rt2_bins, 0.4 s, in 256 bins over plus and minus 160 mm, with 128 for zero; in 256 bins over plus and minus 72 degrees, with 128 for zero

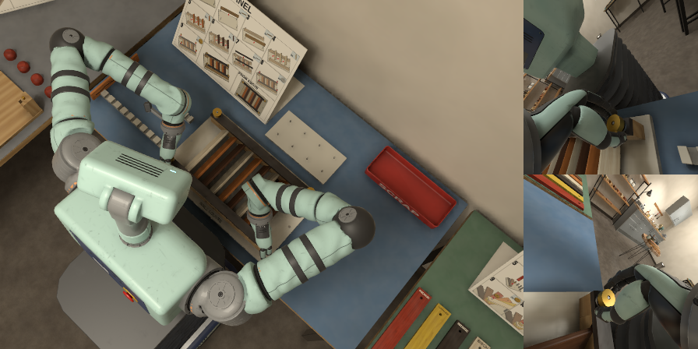R 257 -182 909, 0 1 -100, -68 -74 0, 29, tips 13 18 104, 20 60 105, 5 60 105. L 257 182 909, 0 0 -100, 82 57 0, 30, tips 13 -18 104, 20 -61 106, 5 -60 106. Base. Camera 6 -306 2305, 27 18 -95, 67 -74 5

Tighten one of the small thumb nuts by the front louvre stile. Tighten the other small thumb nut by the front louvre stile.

0 127 128 128 128 128 206 191 128 132 128 128 124 128 128 125 128 128 129 128 129 128 205 195 127 124 128 128 132 128 128 132 128 128 128 128
